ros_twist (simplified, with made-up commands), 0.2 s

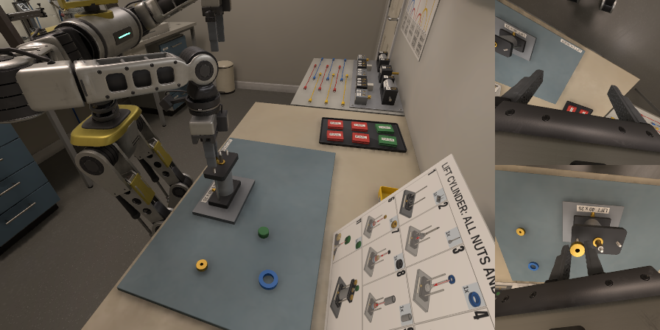R 422 -354 177, 0 0 -100, -4 100 0, 24. L 403 -26 359, 0 0 -100, 0 100 0, 110. Base. Camera 553 -843 526, -8 80 -60, 100 7 -5

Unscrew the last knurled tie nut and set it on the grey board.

right_twist: {linear: {x: 0.001, y: -0.004, z: 0.069}, angular: {x: 0.00, y: 0.00, z: 0.00}}
right_gripper: {position: 0.000}
left_twist: {linear: {x: 0.000, y: 0.000, z: 0.000}, angular: {x: 0.00, y: 0.00, z: 0.00}}
left_gripper: {position: 0.110}
cmd_vel: {linear: {x: 0.000, y: 0.000}, angular: {z: 0.00}}
